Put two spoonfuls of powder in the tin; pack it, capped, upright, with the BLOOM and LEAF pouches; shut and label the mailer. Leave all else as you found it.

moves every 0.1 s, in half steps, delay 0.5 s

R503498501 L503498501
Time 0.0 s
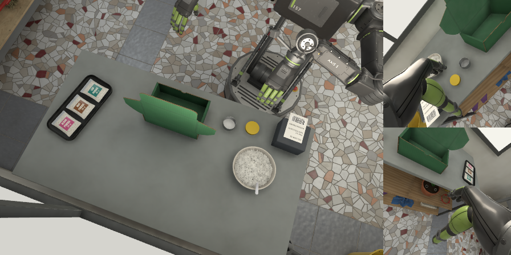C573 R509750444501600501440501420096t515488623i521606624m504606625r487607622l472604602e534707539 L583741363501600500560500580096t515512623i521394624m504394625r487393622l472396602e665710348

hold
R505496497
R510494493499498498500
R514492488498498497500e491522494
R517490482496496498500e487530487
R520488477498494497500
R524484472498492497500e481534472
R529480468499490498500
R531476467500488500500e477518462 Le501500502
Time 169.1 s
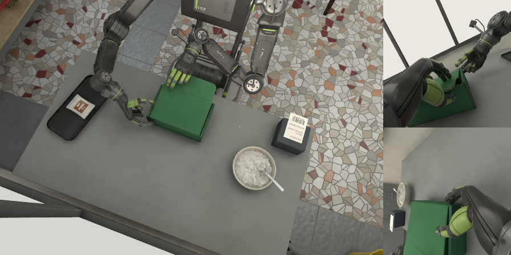C573 R471765348597523502487560421068t515506624i524588625m506589625r490540566l478539559e431758442 L491765380456569442518570569035t515478624i524429625m506428625r490459567l479461560e578770385

R503496501t500499500i500501500 Lt500497500
R503496501503510498500 L506492501
R503496498508520494500m501500500 L508486502498500501500m500503499r500501500
R502494496509524492500 L511484502498502501500
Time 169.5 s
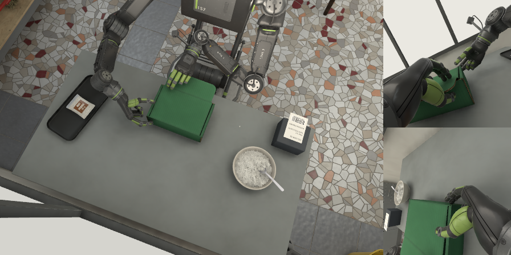C573 R471765349597526502487558419068t515505624i524588625m506589625r490540566l478539559e431758442 L491767381456569442518570569034t515477624i524429625m506427625r490460565l479461560e579771385

R502494496509524492500t500499500i500501500m500501500 L511482502498502501500m500501500
R502494496514520486500 L514470503497504502500t500498500e510500501
R501494497519516478500t500497500i500503500m500504500 L515460504492504503500m500499500r500501500e511506505
R499490496522516475500t500497500m500503500 L515450504494506502500t500499500m500499500
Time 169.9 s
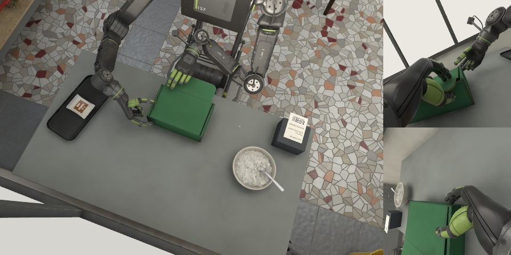C573 R472765348597525498483559421069t515505624i524589625m506589625r490540566l478539559e431758443 L491766381456569442518570569033t515477624i524429625m506428626r490460565l479461560e579770385

R501490497523516477500t500495500i500504500m500505500 L514442503496506501500r500501500
R501490497523516477500i500503500m500503500 L512434497496506501500t500501500
R501490497523516477500t500496500i500504500m500504500 L509430492497506499500t500502500r500500501
R499490496524514482500 L505426487502506496500e479464473
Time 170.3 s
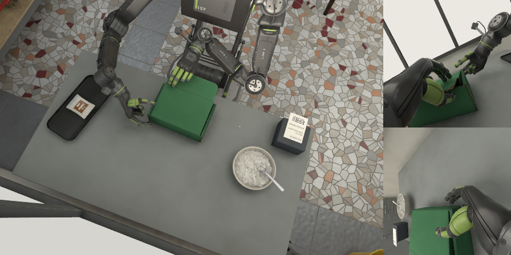C573 R471764347597516485478568431070t515504625i524590625m506590625r490540566l478539559e430759446 L493761381454567441519572567032t515476624i524429625m506430625r490460565l479461560e580770384

R498490494526510485500t500498500i500503500m500503500 L502426482507506496500r500499501e475458471
R497490492524508486500 L499432474508504497500t500501500e479460476
R500492493523506487500i500501500m500501500 L496438469508502497500e479462480
R501492494519504489500 L492444467509502496500
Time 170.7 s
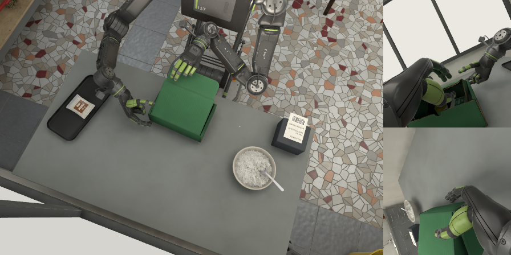C573 R471762345597503474483583446080t515499624i524594625m506594625r490540566l478539559e430760446 L496748381451565441522574563032t515476624i524429625m506429625r490461565l479461560e580768382

R501494494516504492500 L490452468508502497500
R501496497509502496500 L494472480
hold
hold
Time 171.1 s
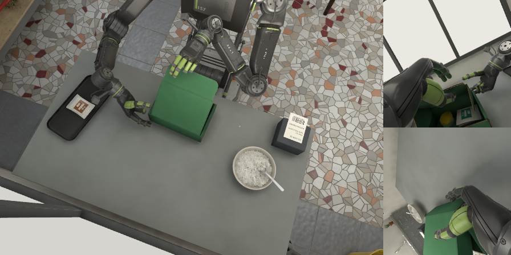C573 R470760343594497467490592463086t515497624i524598625m506597625r490540566l478539559e430758444 L495734376451569446527571566033t515477624i524429625m506429625r490460566l479461560e576760377

L504498502500500500500
hold
hold
R503496505500502500500t500505500i500495500m500495500 L502498503t500495500i500504500m500505500
